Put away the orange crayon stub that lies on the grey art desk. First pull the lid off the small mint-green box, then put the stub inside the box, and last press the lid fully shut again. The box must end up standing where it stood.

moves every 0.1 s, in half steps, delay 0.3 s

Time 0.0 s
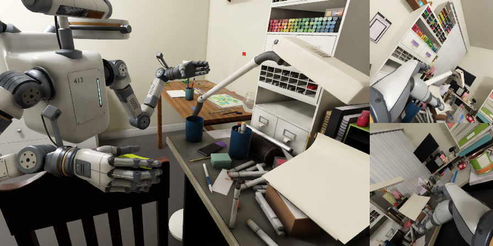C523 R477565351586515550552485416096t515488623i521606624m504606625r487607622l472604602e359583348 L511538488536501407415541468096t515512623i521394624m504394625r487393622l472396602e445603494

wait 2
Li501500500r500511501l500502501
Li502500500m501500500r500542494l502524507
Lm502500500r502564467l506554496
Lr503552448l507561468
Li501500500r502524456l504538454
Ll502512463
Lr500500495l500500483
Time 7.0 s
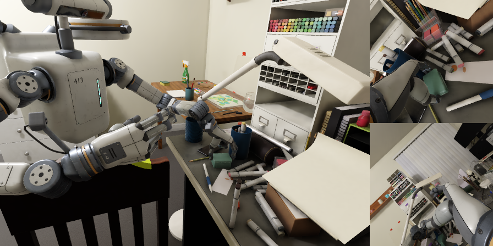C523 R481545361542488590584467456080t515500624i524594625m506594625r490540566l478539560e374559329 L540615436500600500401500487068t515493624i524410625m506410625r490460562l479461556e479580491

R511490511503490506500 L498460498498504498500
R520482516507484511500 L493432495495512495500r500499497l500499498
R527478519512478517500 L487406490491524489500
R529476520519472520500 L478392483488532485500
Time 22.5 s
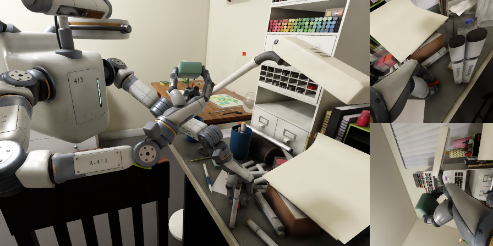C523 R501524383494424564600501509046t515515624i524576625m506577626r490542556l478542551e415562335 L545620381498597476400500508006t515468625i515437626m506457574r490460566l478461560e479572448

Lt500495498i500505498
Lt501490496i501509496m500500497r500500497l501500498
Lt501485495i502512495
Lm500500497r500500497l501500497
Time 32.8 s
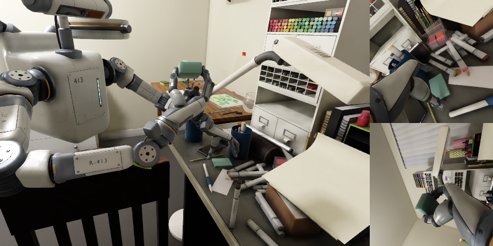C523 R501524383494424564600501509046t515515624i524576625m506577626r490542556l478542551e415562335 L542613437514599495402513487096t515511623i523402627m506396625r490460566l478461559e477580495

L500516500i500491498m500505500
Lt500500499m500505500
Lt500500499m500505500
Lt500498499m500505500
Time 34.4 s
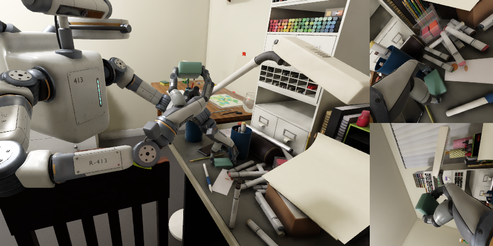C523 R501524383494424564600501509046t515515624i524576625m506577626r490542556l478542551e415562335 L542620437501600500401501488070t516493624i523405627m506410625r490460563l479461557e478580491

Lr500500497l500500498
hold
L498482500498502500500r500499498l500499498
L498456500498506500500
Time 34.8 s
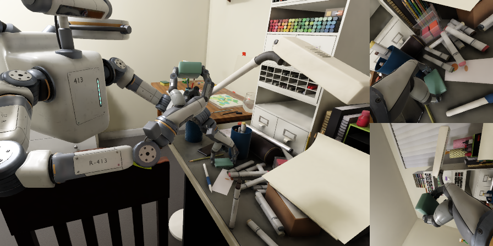C523 R501524383494424564600501509046t515515624i524576625m506577626r490542556l478542551e415562335 L542620437501600500401501488069t516492625i523407628m506409625r490460560l479460555e478580491

L498420496493514495500
L489396489489524489500t499472496r500499499l500499499
L482384484486534484500e509466539
L475382481488540481500e509464537
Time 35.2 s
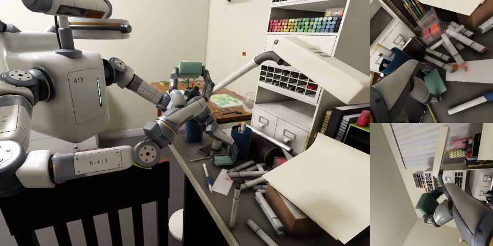C523 R501524383494424564600501509046t515515624i524576625m506577626r490542556l478542551e415562335 L541617437501600499401501489069t516492625i523408627m506409625r490460558l479459553e479579492

L471382476488544481500t499473496r499499499l500500499e508466529
L468384472488546481500e509466523
L466386470490548481500
L465388466491550481500
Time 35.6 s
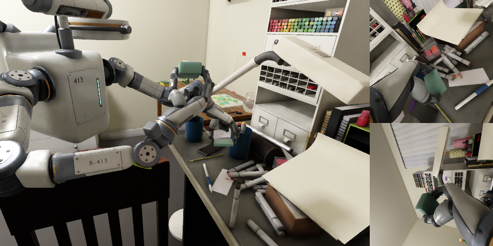C523 R501524383494424564600501509046t515515624i524576625m506577626r490542556l478542551e415562335 L538592434510599489402512513069t516492625i523408627m506409625r490459557l478458551e481573500

L463390464494552483500
L461390463496554484500
L461392461498552486500
L460392457498552488500
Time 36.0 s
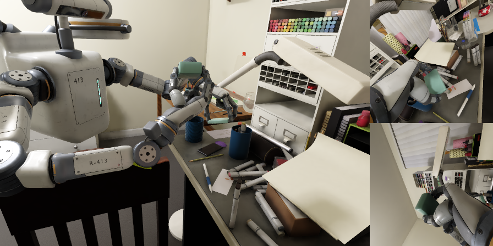C523 R501524383494424564600501509046t515515624i524576625m506577626r490542556l478542551e415562335 L531569427518596479413525541069t516492625i523408627m506409625r490458556l478458551e483565503

L460396455499550490500
Rt503529493 L458396453501550492500
L455398447501546494500
L454400443502542498500
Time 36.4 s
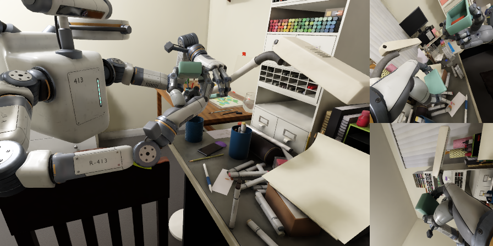C523 R501524383494424564600501509046t515515624i524576625m506577626r490542556l478542551e415562335 L523545418518594470439535571069t516492625i523408627m506409625r490458556l478458551e489555495

L452408442502538500500
L449416436502534500500
L457448435500522500500
L468482440500512500500t498473496r500499499
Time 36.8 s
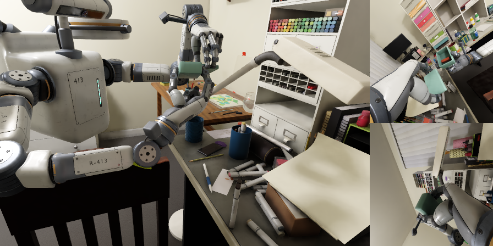C523 R501524383494423564600501509046t516515624i524576625m506576626r490542556l478542551e415562335 L513522407511593466470536588069t516492625i523408627m506409625r490458556l478458551e494539479

L482506458
L491518479
L497516492
hold
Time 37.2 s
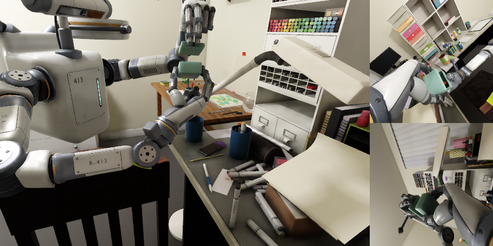C523 R501524383494423564600501509046t516515624i524576625m506576626r490542556l478542551e415562335 L502508392503594466491534594069t515492625i523408627m506409625r490458556l478458551e492527465

hold
L504512499
L506526497500498500500
L505528495
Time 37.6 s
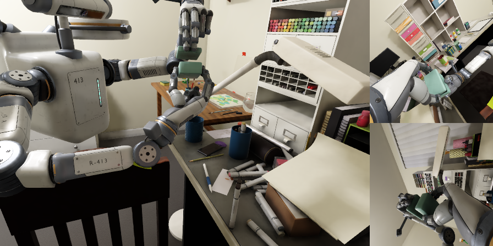C523 R501524383494424564600501509046t516515624i524576625m506576626r490542556l478542551e415562335 L501510389503594466491534594069t514492624i523408627m506409625r490457556l478458551e492529464

L501522494
L499520492t501473497i500504501m500522497
L501522492
L501526492
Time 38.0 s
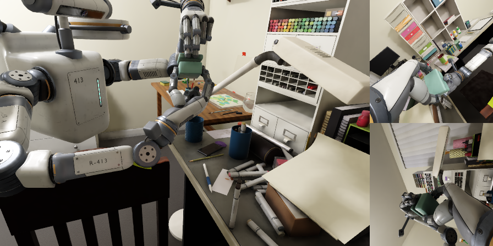C523 R501524383494424564600501509046t516515624i524576625m506576626r490542556l478542551e415562335 L502514388504594466490534594069t514492624i523408627m506409625r490457556l478458551e492532464

L499530490
L498534488
L500536488
hold
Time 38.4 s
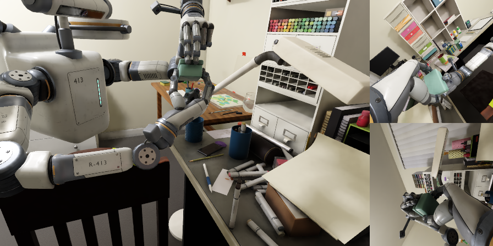C523 R502525382495424564600501509046t515515624i523576625m506576625r490542556l478542551e415562335 L502517387504594465490535593069t514492625i523408628m506409625r490457556l478458551e493535465

L499516496
L499516496t503477497i500507501m500518497
hold
hold
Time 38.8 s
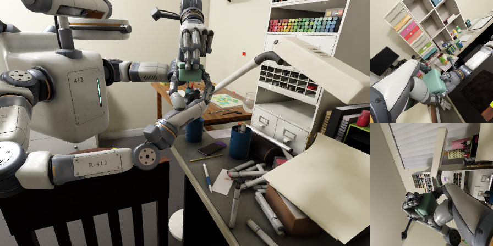C523 R502526382495424564600502509046t514514624i523575625m506576625r490542556l478542551e415563335 L502521385504594465491535593064t513488624i523407628m506412625r490457556l478458551e493538465

L499522494
L499526492
L499526492
hold
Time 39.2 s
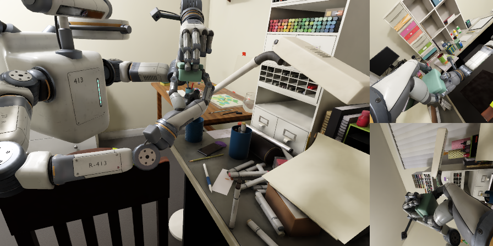C523 R502526382496424564600502509046t514514624i523575625m506575625r490542556l478542551e415563335 L502521385504593465491536593064t514488624i524407628m506412625r490457556l478458551e493538465

Lt503476497i499508501m500516498
hold
hold
L501526492
L501532492
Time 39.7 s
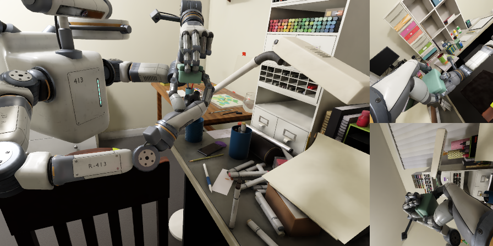C523 R502526382496424564600502509046t514514624i523575625m506575625r490542556l478542551e414563335 L502522385505593464491536593064t514488624i523407628m506412625r490457556l478458551e493539465

L499532492
hold
hold
L501532490
L500536488
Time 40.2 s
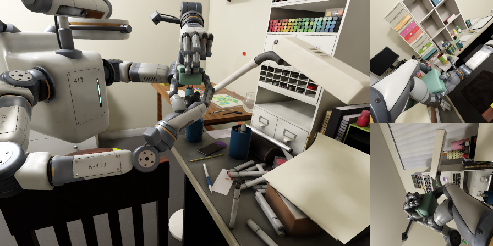C523 R502527382496424564600502509046t514514624i523575625m506575625r490542556l478542551e414563335 L502523385505593464491536593064t514488624i523407628m506412625r490457556l478458551e493540465

L499534490
Rt504530493i499489498m500487497
Rm500494498r500501500 Lt500474495i500509499m499521496r500500501
hold
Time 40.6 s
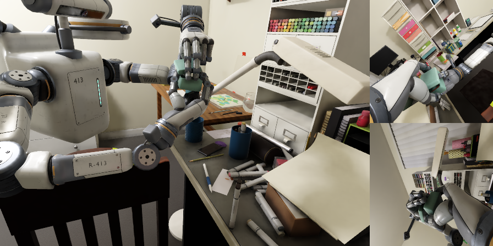C523 R501525383494424564600501509036t513519624i523571625m506567623r490542556l478542551e415563335 L503526383504594466490535593063t515487625i523408628m506411625r490457555l478458550e493541465

L498508498
L497492504t499475495i500504500m500523495
L497472510
L498456514500498498500
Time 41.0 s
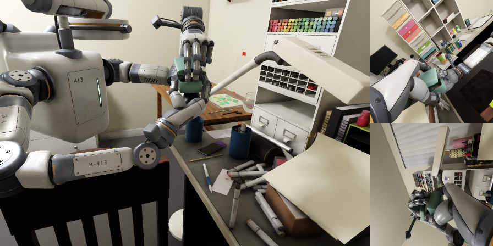C523 R501525383494424564600500510033t512519624i523571625m507564623r490543556l478542551e415562335 L502527384503594465491535593059t516486625i523413627m506410626r489457555l478458550e493542465

L496446519t498476495
Rt505529492i499483496m499493498 L496450517t500477494i500514498m499515497
Rt502526492i500491498m499489496 L500462512t500488497i499517497m499515497
L499478508m500516496
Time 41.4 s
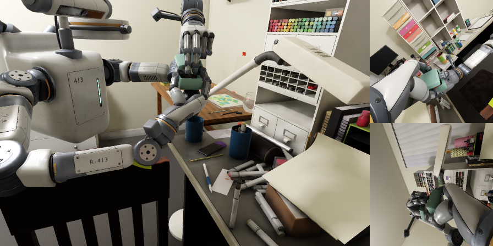C523 R501523383493423564600500510026t514524624i522566624m507564623r490543556l478542551e415562335 L502520386504594466490534593038t515473623i523414627m506425623r490457556l478458551e493538464

Lm500517496
Rt500522493i500494499m499491497
Rt500518495i500497500m499493498
L502500498
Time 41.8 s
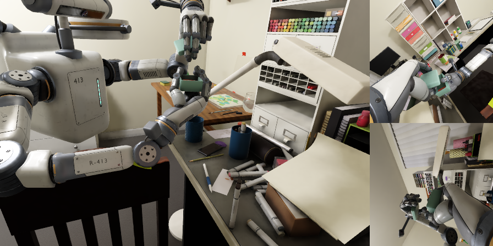C523 R501524383494424564600500510024t515525623i523564624m507564623r490543556l478542551e415562335 L502514388504594466490535593027t514465620i523420625m506427624r490457556l478458551e492532464

L507500491504500501500
Rt500518496 L510500487506498503500
L508508487
L503516492500500502500
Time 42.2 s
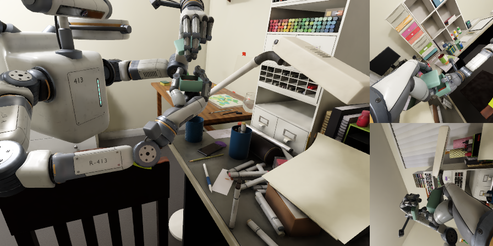C523 R501524383494424564600501509025t514525623i524565624m507564623r490543556l478542551e415562335 L502514388504594466490534593027t514466620i523420625m506427625r490457556l478458551e492532464

L501520494t500492499i499511499m499516494
L501520494
L501522492
L499522492
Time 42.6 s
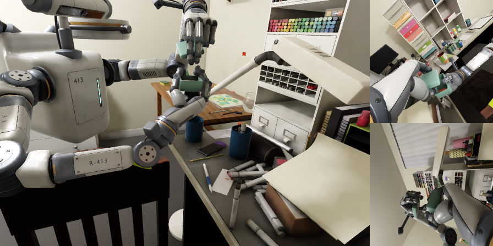C523 R501524383494424564600501509026t514524624i524565624m507564623r490543556l478542551e415562335 L503516386502595468489532594027t514466620i523420625m506427625r490457556l478458551e492531462

L499520494
L501516494
L501510496
hold
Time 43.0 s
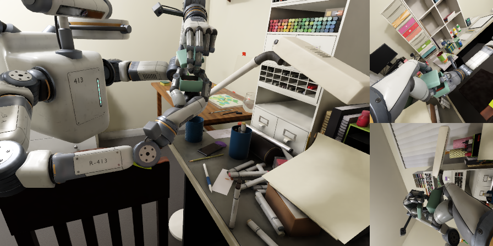C523 R501524383494424564600501509026t514524624i524565624m507564623r490543556l478542551e415562335 L503520384502595468489532594028t514467621i523420625m506427625r490457556l478458551e492535462

L500502500
hold
Lt499491499m500516494
L502506498
L501512496
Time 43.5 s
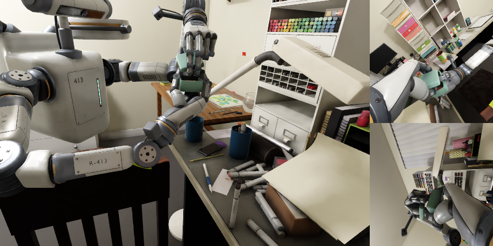C523 R501524383494424564600501509026t514524624i524565624m507564623r490543556l478542551e415562335 L503522383502595468489532594028t514467621i523420625m506427625r490457556l478458551e492537462

hold
Rt500521494i499495499m499491496
Rt501524493i499493499m499489496
Rt501527491i499492498m499488495
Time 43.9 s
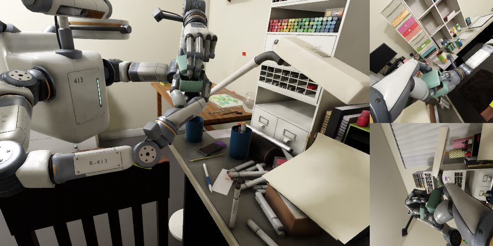C523 R502524383495424564600501509026t513524624i524565624m507564623r490543556l478542551e415562335 L504524383502595468489532594029t514467621i524420625m507427625r490457556l478458551e492537462

L500504500
Rt502526492 L500510498t499492499i499511499m499517493
L499516496
L501514496
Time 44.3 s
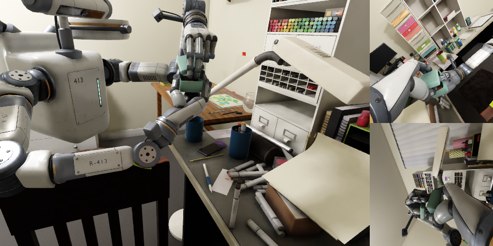C523 R501524383494424564600501509024t513525623i523565624m507563623r490543556l478542551e415562335 L504524383502595468489532594029t514467621i524420625m507427625r490457556l478458551e492538462

hold
hold
hold
L502514498
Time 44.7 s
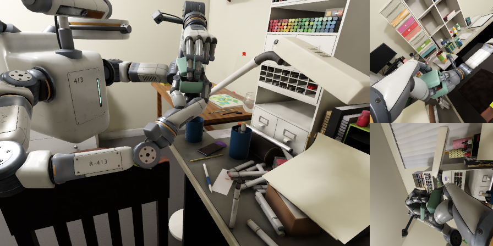C523 R502525383495424565600501509024t513525623i523564624m507563622r490543556l478542551e415562335 L504525382502595468489532594028t514466621i524420625m506427625r490457556l478458551e492538462

L501520496
hold
Ri500495500
hold
Lt500494499m499518492
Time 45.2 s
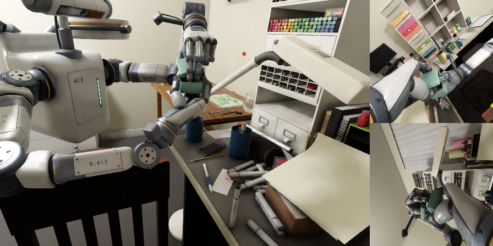C523 R502525383495424565600501509024t512525623i523564624m507563622r490543557l478542551e415562335 L504525382503595468489532594028t514466621i524420625m506427624r490457556l478458551e492539462

Rt504526492i499492498
L502512502
L501496508
L502476514
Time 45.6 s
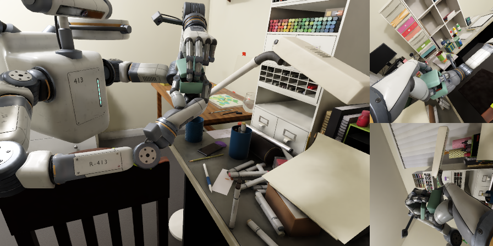C523 R502525383495424565600501509025t512525623i523565625m507563622r490543557l478542551e415562335 L504525382503595468489532594028t513467621i524420625m506428624r490457556l478458551e492539462

L500462518
L500454518
L500454516
L498462512
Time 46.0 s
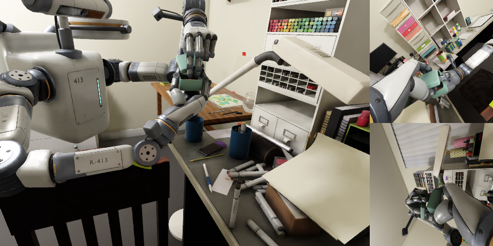C523 R501523383493423564600500510024t513525623i523565624m507564623r490543556l478542551e415562335 L503522383502595469489531594028t515467621i523420625m506428624r490457556l478458551e492537462

L499478508t500493499i500508499m500515494
Lt500497501i500505500m500512496
L500500500
Ri499494499m498488495 Lm500512496
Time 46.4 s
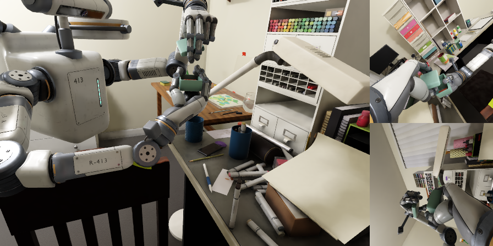C523 R501524383494423564600500510024t514525623i523565624m507563623r490543556l478542551e415562335 L503514386502595468489532594029t514469621i523420625m506428624r490457556l478458551e492530462

L502498500t501493499m500512496
L512486500
L529478502
L558490497498498500500
L586514491496496499500
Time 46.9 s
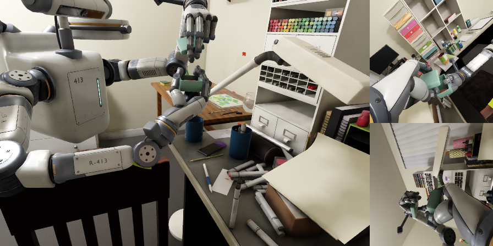C523 R501524383494424564600501509024t514525623i523565625m507563623r490543556l478542551e415562335 L503513387502595468489532594034t513473623i524419626m506428624r490457556l478458551e491530462

L595550490496492499500t500492499
L590578492496488499500t500489498i499508499m500514495
L576596496496486501500t501487497i499510499m500515494
L564604498498486502500t501486497m499516494e510562517
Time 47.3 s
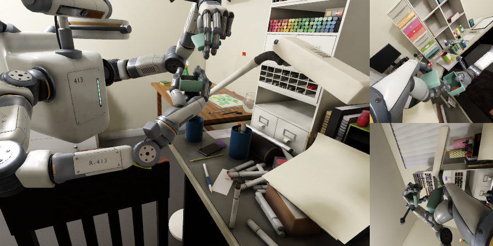C523 R501524383494424564600501509024t514525623i523565625m507563623r490543556l478542551e415562335 L515511386502594467487533594033t514471622i524419626m506428624r490457556l478458551e490525460

Rt501526492 L554612497502486502500i499510499e508558517
R498502500 L544614498506488503500t500490498m499517493
R492504503 L536616497511488505500
R485508506 L530618498515488504500
